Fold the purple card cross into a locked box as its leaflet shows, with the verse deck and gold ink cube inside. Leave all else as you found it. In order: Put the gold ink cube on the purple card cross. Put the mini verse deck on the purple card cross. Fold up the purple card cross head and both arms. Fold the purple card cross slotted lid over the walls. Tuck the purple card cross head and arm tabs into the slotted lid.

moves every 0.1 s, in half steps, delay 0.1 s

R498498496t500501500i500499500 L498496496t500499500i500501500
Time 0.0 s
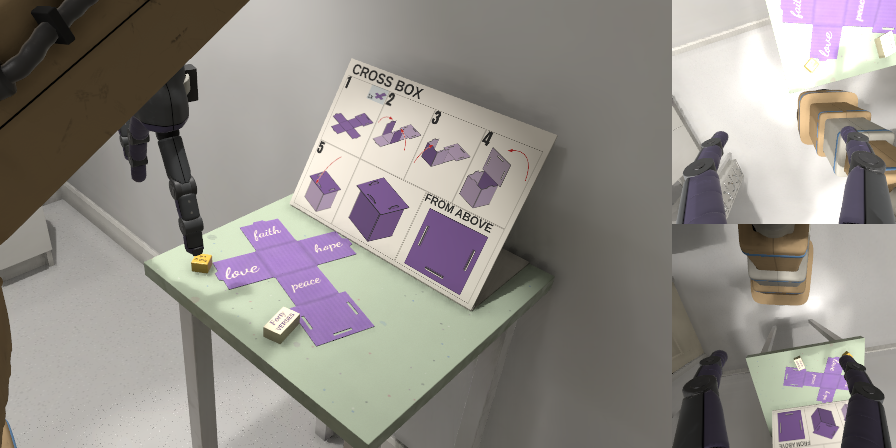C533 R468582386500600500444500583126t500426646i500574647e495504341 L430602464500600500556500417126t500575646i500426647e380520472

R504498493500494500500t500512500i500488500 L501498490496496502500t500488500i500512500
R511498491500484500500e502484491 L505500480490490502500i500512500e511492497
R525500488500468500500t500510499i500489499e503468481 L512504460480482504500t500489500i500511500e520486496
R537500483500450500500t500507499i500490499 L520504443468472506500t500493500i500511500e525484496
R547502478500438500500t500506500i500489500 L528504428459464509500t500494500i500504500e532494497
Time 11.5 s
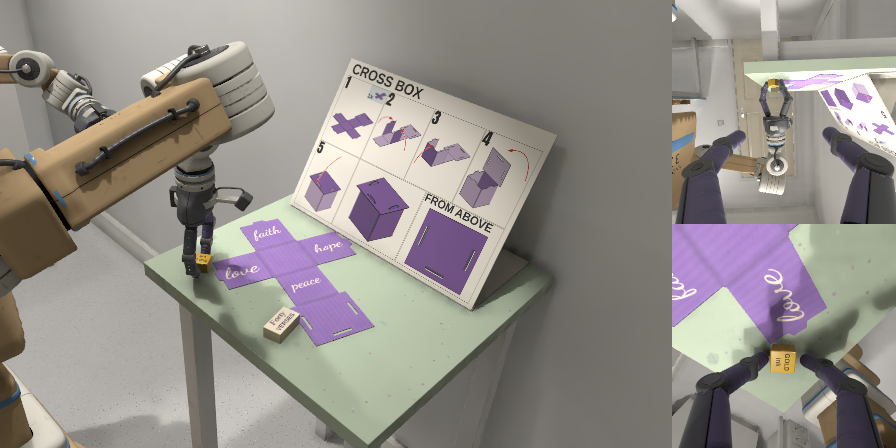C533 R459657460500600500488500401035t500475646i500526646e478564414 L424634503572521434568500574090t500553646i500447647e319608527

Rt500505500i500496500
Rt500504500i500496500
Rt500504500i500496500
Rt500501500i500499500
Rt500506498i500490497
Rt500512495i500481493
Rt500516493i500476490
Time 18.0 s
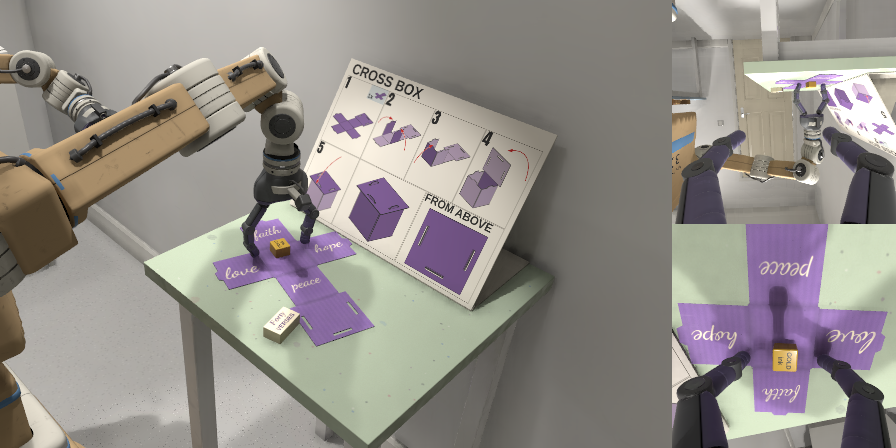C533 R491655474500600499413500451078t500452646i500547647e468573425 L424634503572521434568500574090t500553646i500447647e319608527

R502444469500494500500
R503450443500486500500e550440443
R506466416499478501500e567444418
R508480391499472501500e576458396
R509490378499468501500e570474391
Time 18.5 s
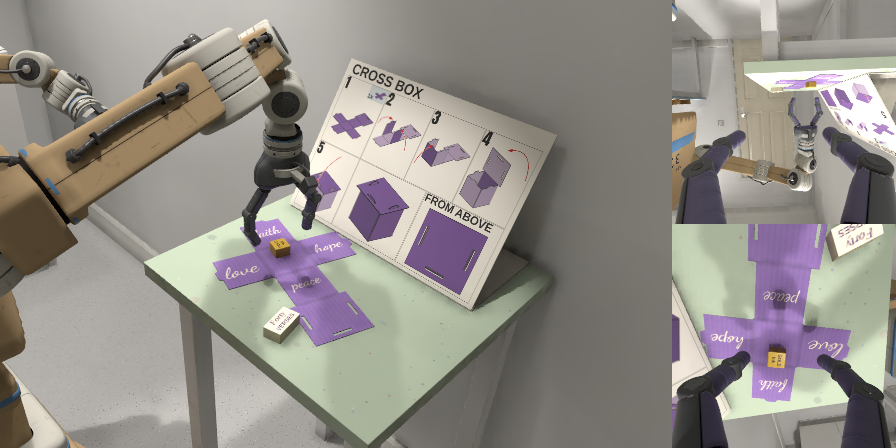C533 R492644465500600500418500443078t500452646i500547647e479560412 L424634503572521434568500574090t500553646i500447647e319608527

R510494374499466501500e560480384
R510496376499466501500
R508496385499468501500
R506496405499474501500
R505498429497482503500
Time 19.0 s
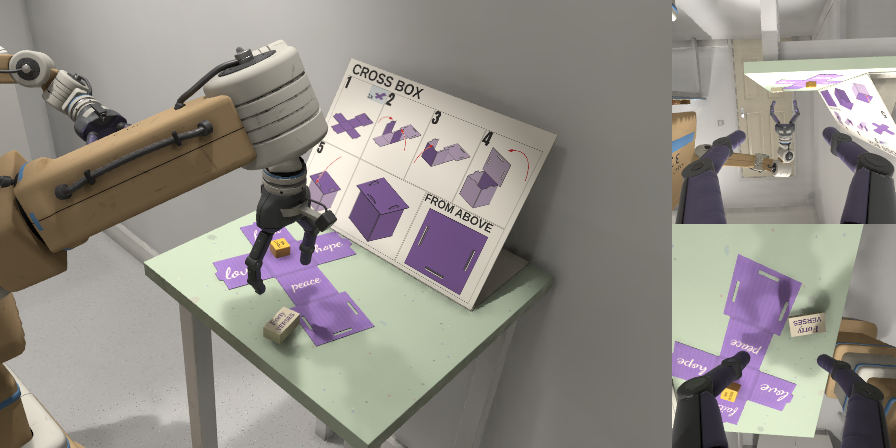C533 R495642432501600501439501421078t500452646i500547647e495555378 L424634503572521434568500574090t500553646i500447647e319608527

R504500457497490503500
hold
R498498496
hold
hold
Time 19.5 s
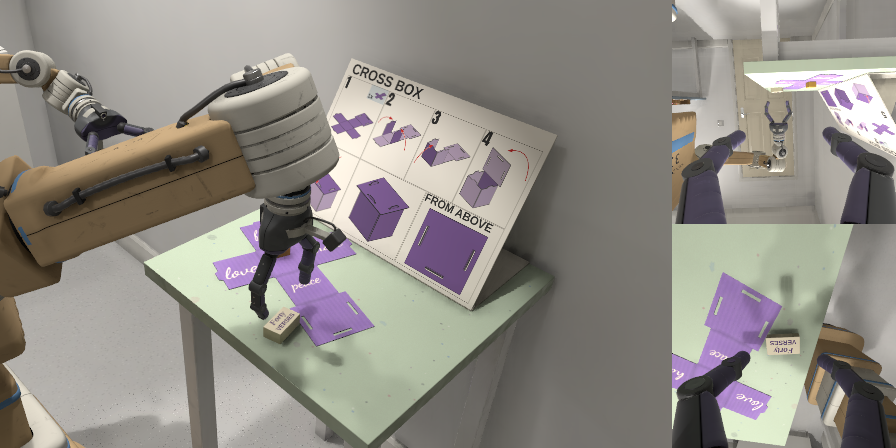C533 R496642425500600500444500417078t500452646i500547647e496555374 L424634503572521434568500574090t500553646i500447647e319608527

hold
hold
hold
R499496501
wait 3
R499508499500496500500
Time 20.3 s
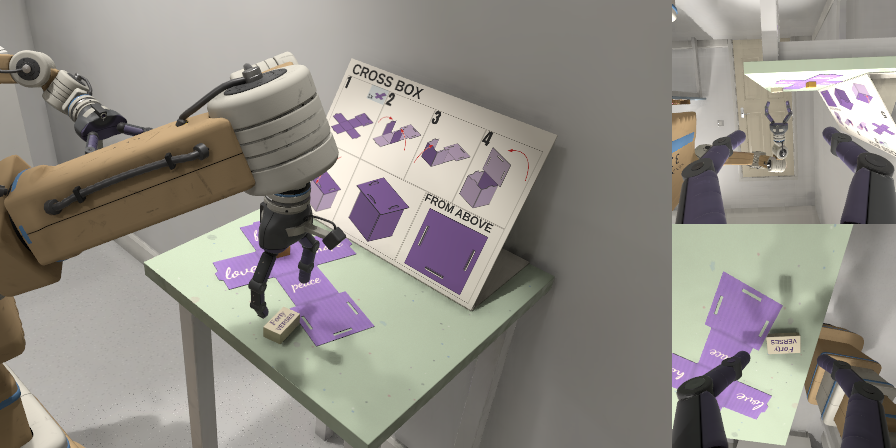C533 R496642426499600500444500417078t500452646i500547647e496555374 L424634503572521434568500574090t500553646i500447647e319608527

R497520500501492499500
R496536502501488499500
R494548500500486500500
R494550500500490500500
R496544499
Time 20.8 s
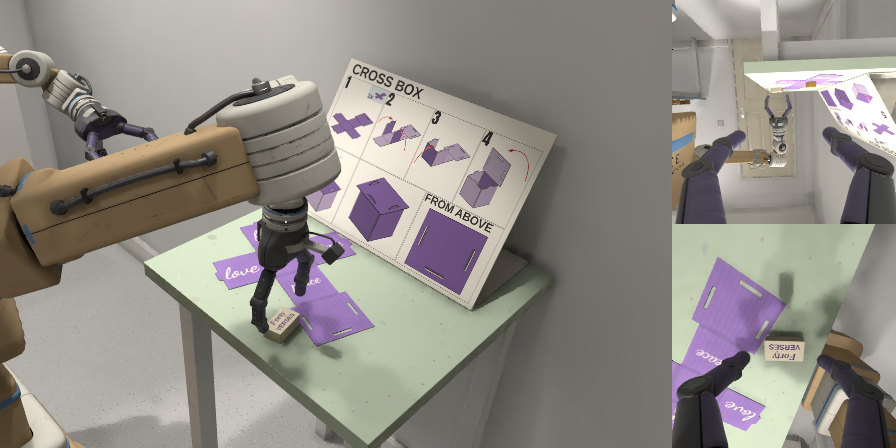C533 R496651426499600500452499412078t500452646i500547647e497559376 L424634503572521434568500574090t500553646i500447647e319608527

R499530499
R500518497
R499508499
hold
hold
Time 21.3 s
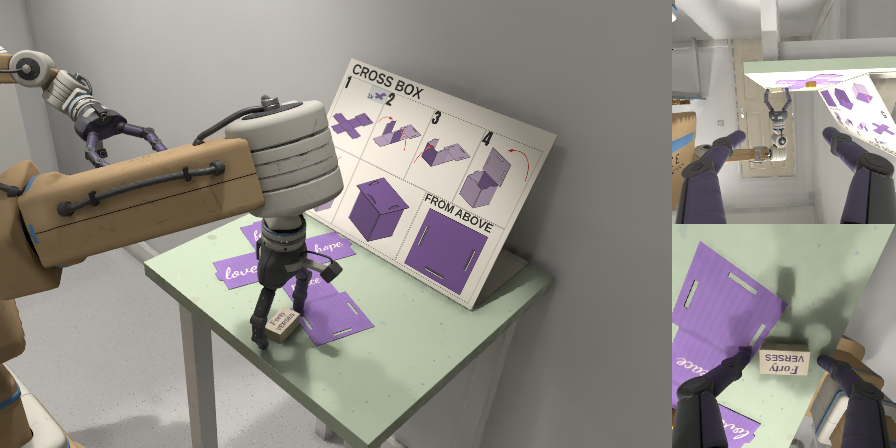C533 R495657426500600500452500412078t500452646i500547647e498563378 L424634503572521434568500574090t500553646i500447647e319608527

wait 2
Rt500506500i500495500
hold
Ri500495500
Rt500505500i500495500
Ri500495500
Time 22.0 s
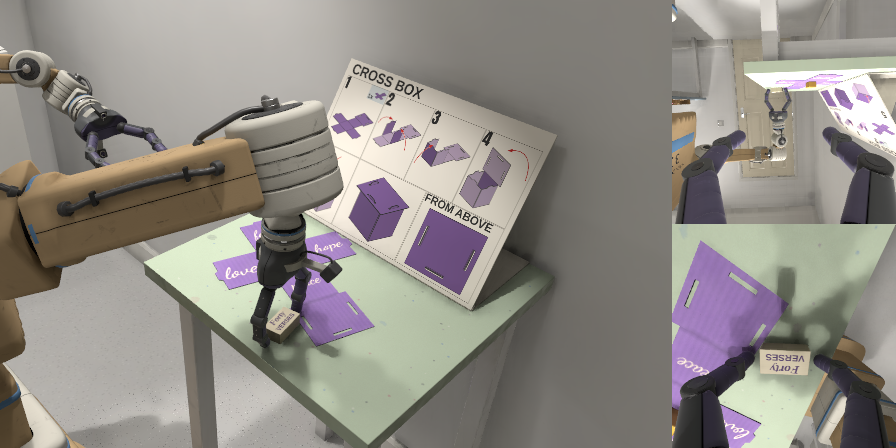C533 R495657426500600500452500412068t500458646i500542647e498563378 L424634503572521434568500574090t500553646i500447647e319608527

Rt500505500i500495500
Rt500505500i500495500
Rt500505500i500495500
Rt500505500i500495500
Rt500505500i500495500
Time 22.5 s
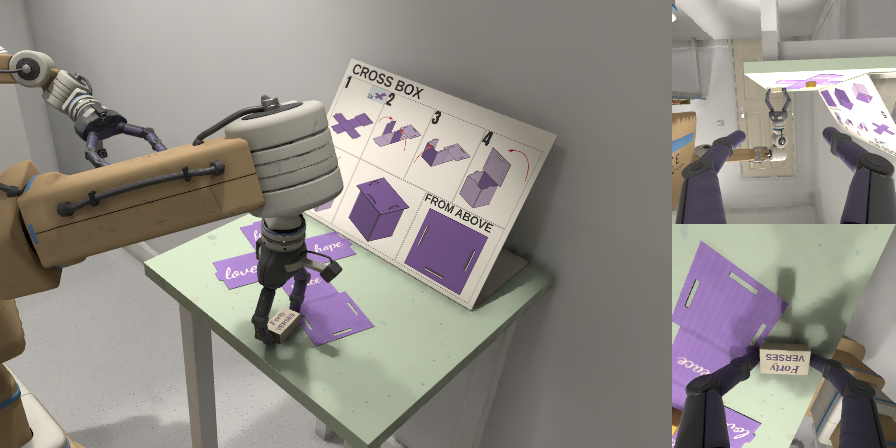C533 R495657426500600500452500412055t500464646i500535647e498563378 L424634503572521434568500574090t500553646i500447647e319608527

Rt500505500i500499500
Rt500501500i500499500
Rt500506499i500489498
Rt500512497i500479495
Rt500517495i500473492
Ri500475493
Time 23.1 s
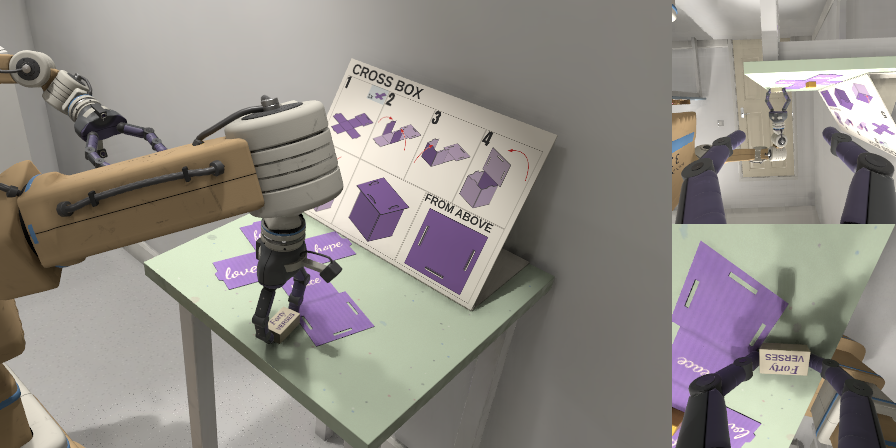C533 R495657426500600500452500412049t500467646i500533646e498563378 L424634503572521434568500574090t500553646i500447647e319608527

Rt500518496i500474493
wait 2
R500486497
R499472499
R499452501e490470502
R498440509500504500500
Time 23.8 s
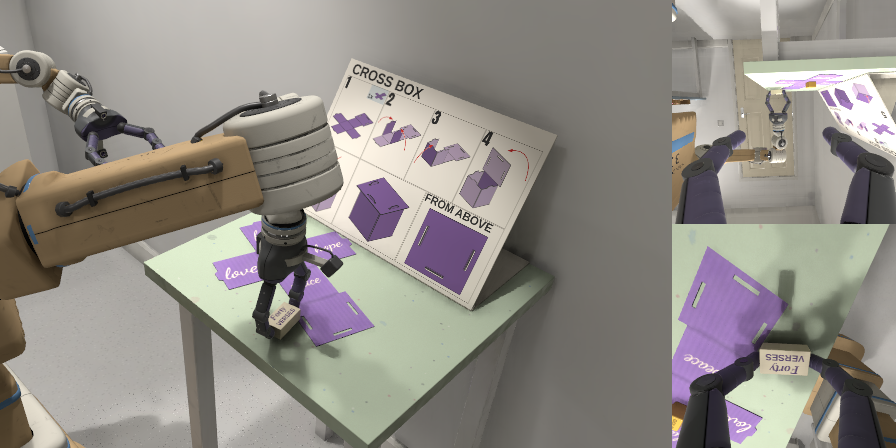C533 R495654426500600500452500412048t500468646i500533646e498562377 L424634503572521434568500574090t500553646i500447647e319608527

R499446534499514499500
R499464567500526500500
R500488598500538500500
R499504619500548500500
R500512627501552499500
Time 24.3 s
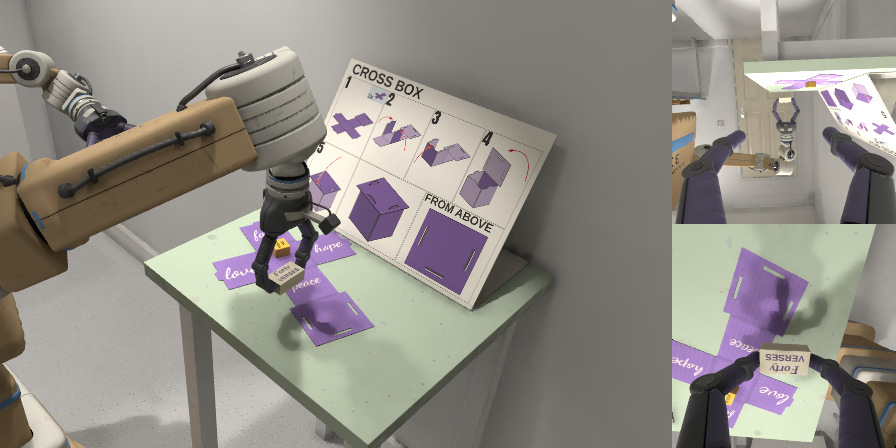C533 R496645445500600499431499427048t500468646i500533646e490558395 L424634503572521434568500574090t500553646i500447647e319608527

R498512620501548499500
R498508591501538499500
R498504561503526497500
R501502528503512497500
hold
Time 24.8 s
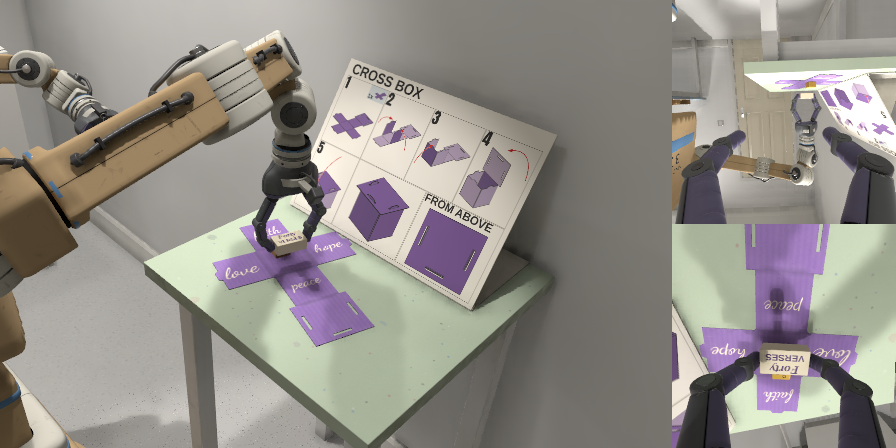C533 R495648467500600499413500450048t500468646i500533646e477565415 L424634503572521434568500574090t500553646i500447647e319608527

R500498497
hold
hold
hold
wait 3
R500498492
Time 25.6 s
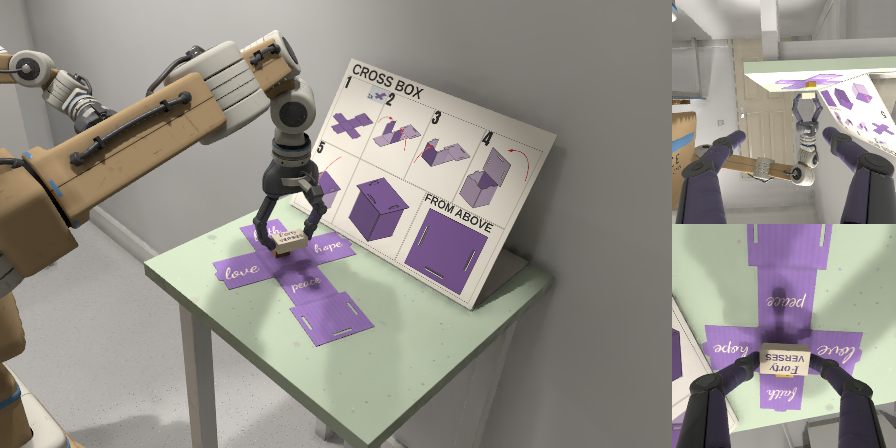C533 R495648467500600500413500450048t500468646i500533646e476565417 L424634503572521434568500574090t500553646i500447647e319608527

R498498490
hold
hold
hold
R498506496
R498514496
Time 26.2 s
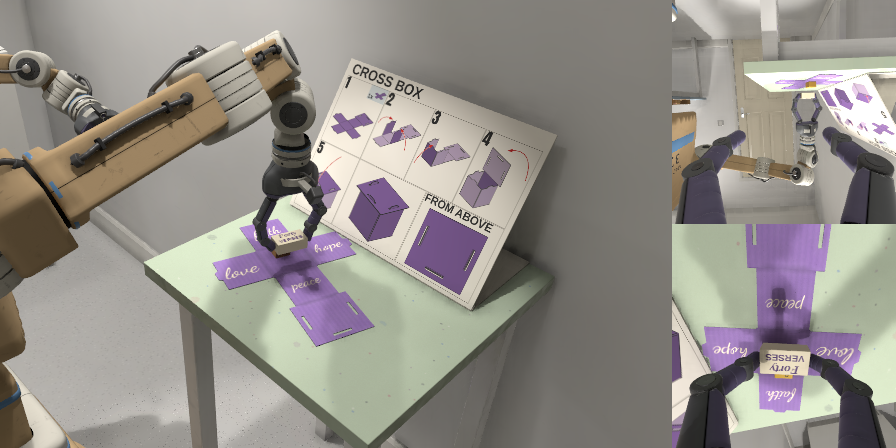C533 R495648467500600500413500450048t500468646i500533646e477565416 L424634503572521434568500574090t500553646i500447647e319608527

R498522496500502500500
R500526497
R498528496
R498524496
R498516496
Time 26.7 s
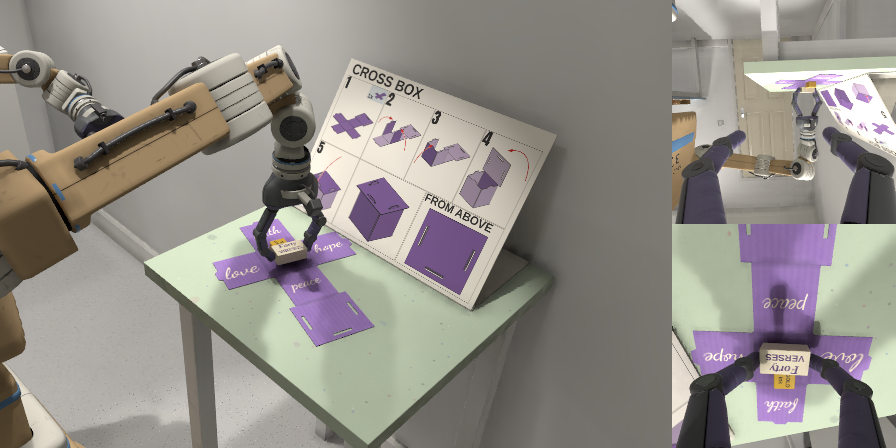C533 R495654467500600499413500451048t500468646i500533646e477569417 L424634503572521434568500574090t500553646i500447647e319608527

R498510496
R498504496
hold
hold
R500498494501500501500
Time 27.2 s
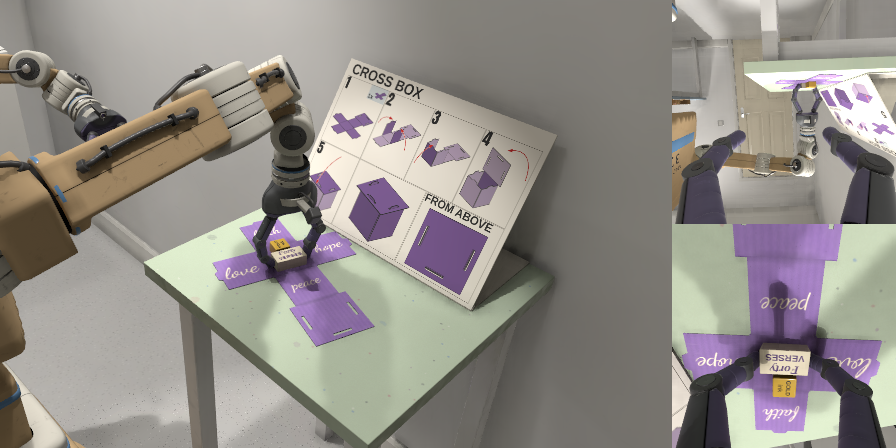C533 R495657467500600500413500451048t500468646i500533646e478571417 L424634503572521434568500574090t500553646i500447647e319608527

Rt500513497i500480495
Rt500504499i500493499
Rt500499500i500501500
Rt500497500i500503500
Rt500495500i500505500
Rt500485500i500514500
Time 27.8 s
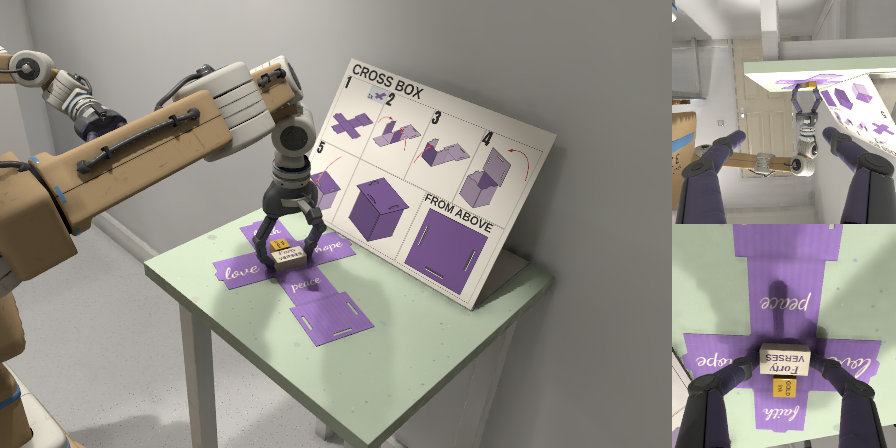C533 R496657467500600500413500451054t500465646i500535646e478571417 L424634503572521434568500574090t500553646i500447647e319608527

R498498496t500487500
Rt500492500i500508500
hold
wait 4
R501498490
R505496483
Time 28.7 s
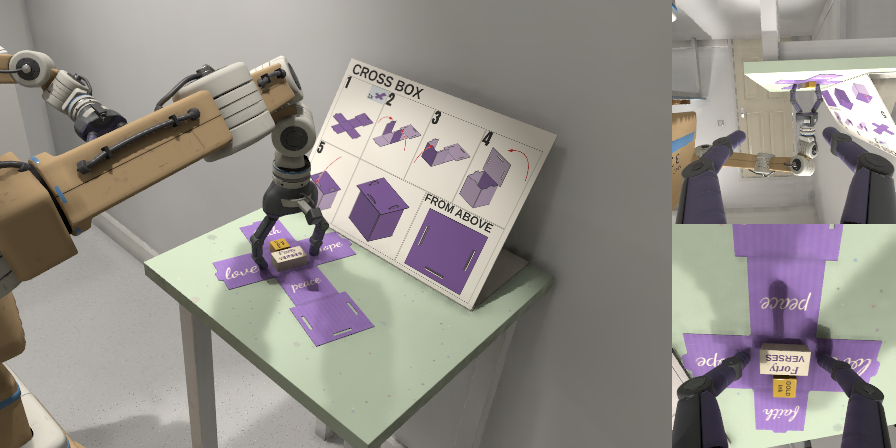C533 R495657467500600500413500451078t500452646i500547647e478571417 L424634503572521434568500574090t500553646i500447647e319608527

R513496471
R517496464
R515498463
R511502470
R508508480
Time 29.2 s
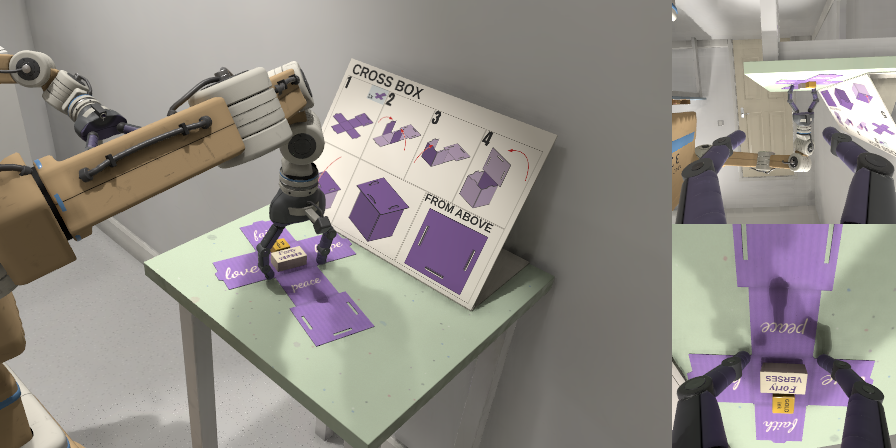C533 R499657460500600500413500451078t500452646i500547647e484569410 L424634503572521434568500574090t500553646i500447647e319608527

R504510490
R501510493
R500510494
R500510494
hold
hold
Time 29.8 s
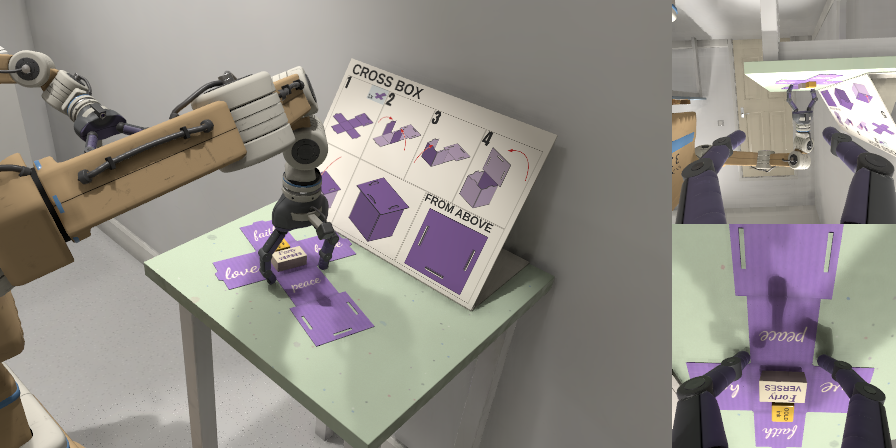C533 R500658459499600500413499451078t500452646i500547646e485570409 L424634503572521434568500574090t500553646i500447647e319608527

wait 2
R498508496i500500501 L499516499499500499500
R493508499500498497500i500500502 L500540500496500496500
R479506499500494497500 L499576501491500489500
R463504502501488499500i500501502 L497602503488500486500
R443504502501482499500i500504502 L499622501487500485500
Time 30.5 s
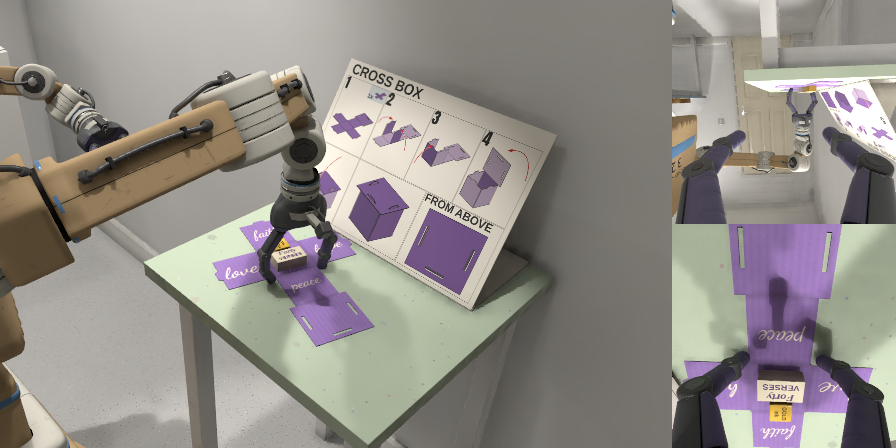C533 R498658459499600500414499450076t500452646i500544646e485570409 L424642504573516433568500573090t500553646i500447647e321612525

R429504500501478499500i500507501 L504618498488500486500
R419504496501476499500t500501500i500508501e494488503 L515596484491500489500
R415504498500474500500i500509501e491494510 L531562469494498492500
R417504505500476500500i500510501e483500522 L548528454
R417506516500482500500i500509500e473502532 L557510444
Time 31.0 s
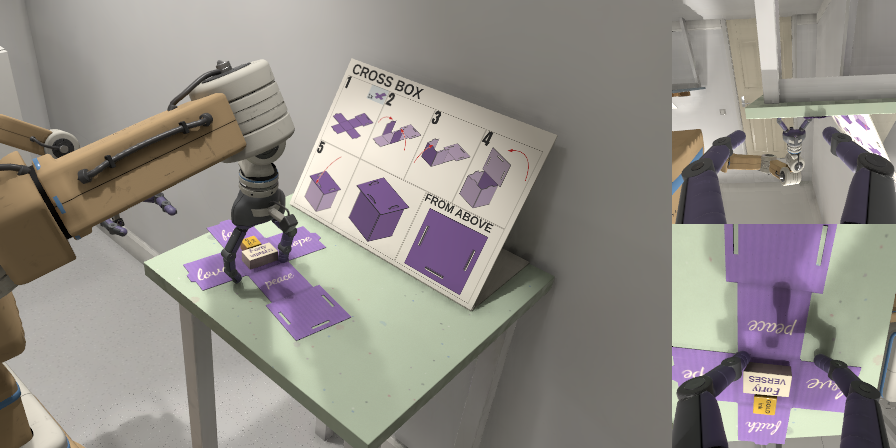C533 R480657460500600500426500433076t500452646i500545647e483566410 L428669501573500432568500573090t500553646i500447647e341627515

R426506527500488500500e468506538 L561496442
R438504532500492500500i500505500e462508541 L554496447
R449504532i500502500 L541494459
R462504527 L526496472
R474504517i500498500 L512496484500500500500
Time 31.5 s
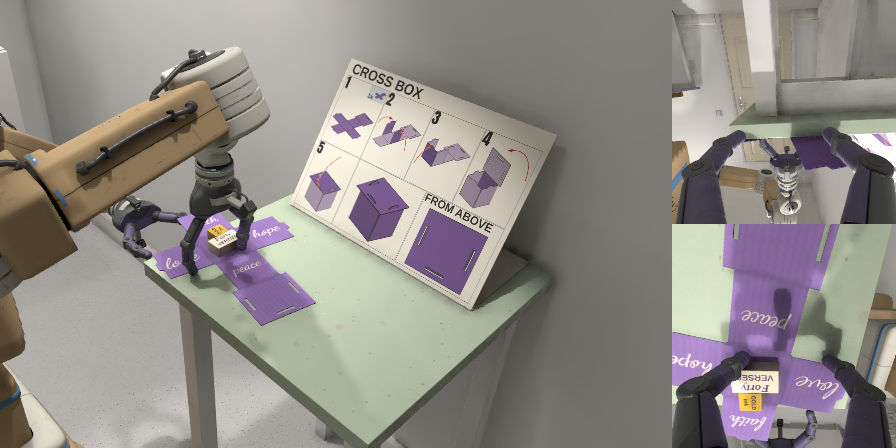C533 R465657466501600500432500427085t500452646i500553647e476566417 L441670489573500432568500573090t500553646i500447647e347629511

R483504509i500497500
Ri500496500 L501496499
R494504500t500501501i500495500
Ri500494500
hold
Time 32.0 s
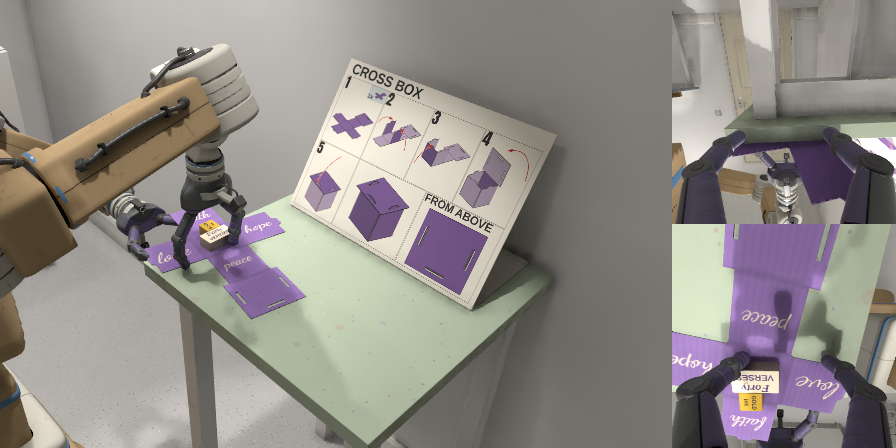C533 R462657469501600500432500427082t500452646i500550647e473567420 L443669487573500432568500573090t500553646i500447647e349629510

Ri500495500
hold
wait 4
L496496499
hold
Ri500499501 L497498500
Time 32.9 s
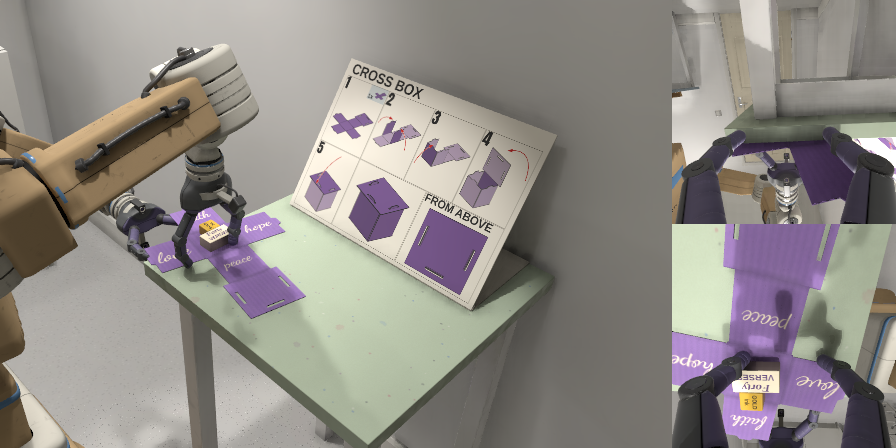C533 R462657469501600500431501427077t500453646i500546646e473567420 L442669487573500432568500573090t500553646i500447647e348629510

hold
Rt500500499
hold
R497502497
R497498497
